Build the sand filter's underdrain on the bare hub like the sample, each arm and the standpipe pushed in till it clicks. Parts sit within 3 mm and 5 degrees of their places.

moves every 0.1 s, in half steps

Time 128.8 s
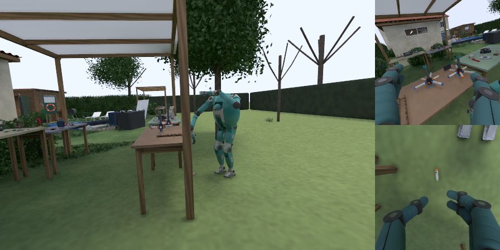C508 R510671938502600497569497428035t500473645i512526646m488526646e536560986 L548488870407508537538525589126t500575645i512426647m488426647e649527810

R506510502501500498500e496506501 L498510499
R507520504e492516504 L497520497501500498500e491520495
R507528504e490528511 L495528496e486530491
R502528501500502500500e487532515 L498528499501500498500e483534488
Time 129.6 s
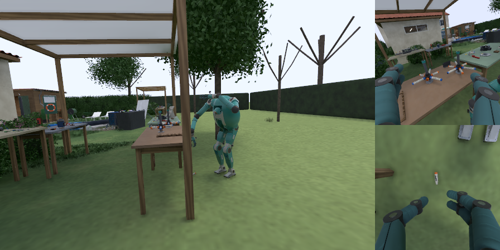C508 R513685939505600498569496428035t500473645i512526646m488526646e532574990 L547502869408509537538523589126t500575645i512426647m488426647e643542806

R496546499e489550507 L502546501e484554491
R497542497e489548507 L501542503e484550491
R497536497e487544508 L501536503e484542491
R499536497e489542509 L501536503e484542491
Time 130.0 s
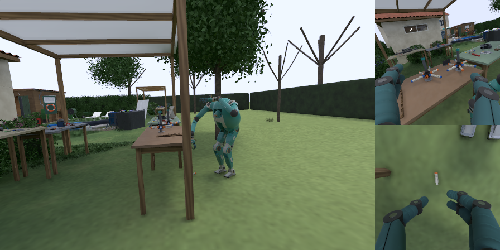C508 R513694939504600498569496428035t500473645i512526646m488526646e529584991 L547511869408509537538524589126t500575645i512426647m488426647e640553804

R498538499e491544508 L500536500e488544492
R500538500e493542508 L500536500e487542494
R498538499e494542506 L502538501e489542494
R496536499499500502500e494540506 L502536501e491540495
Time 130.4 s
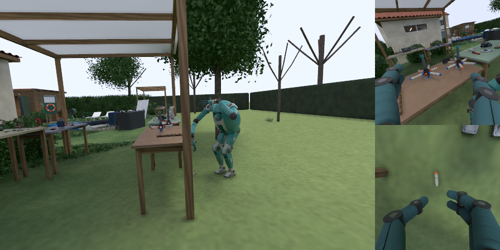C508 R512702939504600498569496428035t500473645i512526646m488526646e528593993 L547519869408509537538524589126t500575645i512426647m488426647e637561802

R499538497e495542503 L500538500e493542496
R499538497e497542503 L500536500499500502500e493540496
R498538499e497542503 L502536501e493540496
R500538500e496540505 L501538503e493540496
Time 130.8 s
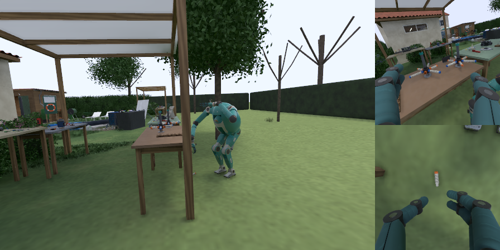C508 R512711938504600498569496428035t500473645i512526646m488526646e527602993 L547527869407508537538524589126t500575645i512426647m488426647e635570801

R498540499e497542501 L498544499e495544496
R498540499e497542501 L497546497503500499500e496546499
R498540499e497542501 L495546496e496546499
R498538499e497540501 L495548496501500496500e494544498
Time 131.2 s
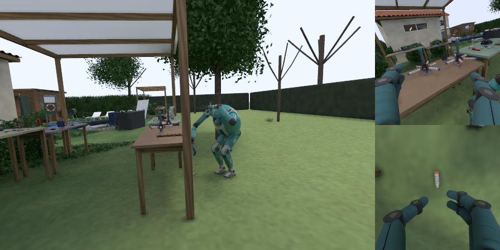C508 R511719938503600498569496428035t500473645i512526646m488526646e526611994 L547537869408508537538523590126t500575645i512426647m488426647e634580801

R501540498e499542502 L493552496501500496500e496546499
R501542498e500544500 L491556495503500497500e498550499
R500544500e498544499 L492558493503500497500e499552497
R500546500e497544501 L490560492504500495500e498554499
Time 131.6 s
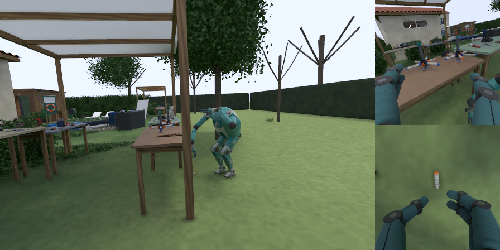C508 R512728938504600498569496428035t500473645i512526646m488526646e526620994 L545549868408510537539520590126t500575645i512426647m488426647e634591800

R500542500e497544501 L490556492e496552499
R500540500e497542503 L491554495503500497500e496548499
R499542502e497542501 L492556493503500497500e497550497
R500542500e497544503 L490558492502500494500e497550497
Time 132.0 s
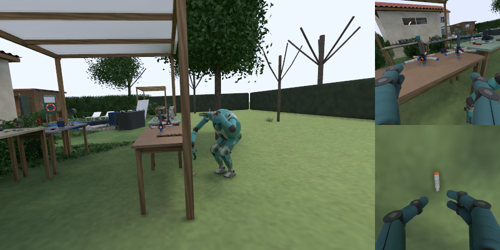C508 R512737938504600498569496428035t500473645i512526646m488526646e525630994 L543561867408512538539517590126t500575645i512426647m488426647e633602800

R498542499e497544501 L490560492502500494500e494552498
R500540500e495542503 L489556494503500497500e495552496
R500542500e494542504 L490558492503500497500e497554497
R500542500e494544504 L488562492504500495500e495554496
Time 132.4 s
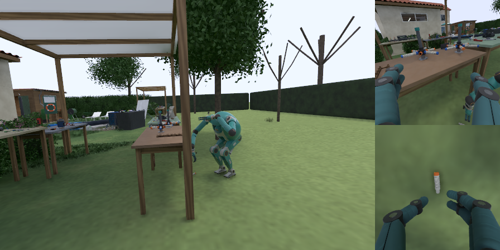C508 R511746938503600498569496428035t500473645i512526646m488526646e524639995 L541573865409514538540514591126t500575645i512426647m488426647e632613799

R500542500e494544504 L488564492e495556496
R498542499e494546504 L488564492503500497500e495558496
R499542497e492546504 L488566492504500495500e495558496
R500542500e492546504 L489564490504500495500e493558496
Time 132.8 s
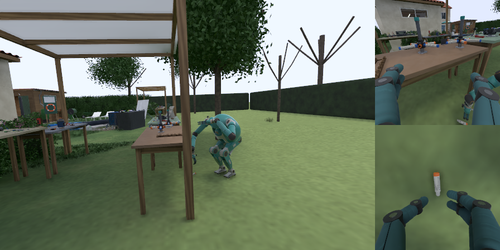C508 R511755938504600498569496427035t500473645i512526646m488526646e523649996 L539588863409516538540511591126t500575645i512426647m488426647e631625798

R500542500e492546506 L488566492502500494500e493558496
R500542500e494546504 L488566492504500495500e495560496
R498542499499500502500e494546504 L488566492e495558496
R498540499e492544506 L488562492503500497500e493556496
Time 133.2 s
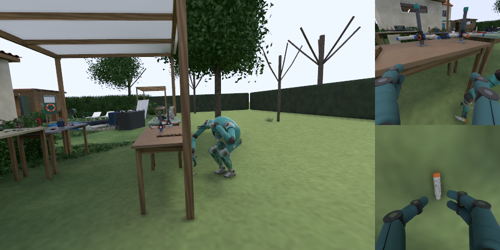C508 R511763938503600498569496427035t500473645i512526646m488526646e522659997 L536600862410518539540507591126t500575645i512426647m488426647e630638798

R500534500e491542508 L490554492501500496500e487550494
R499528497e491538510 L492544493501500496500e484544492
R498522499e494530506 L495534496e487534494
R498516499e497520503 L497524497501500498500e495522496
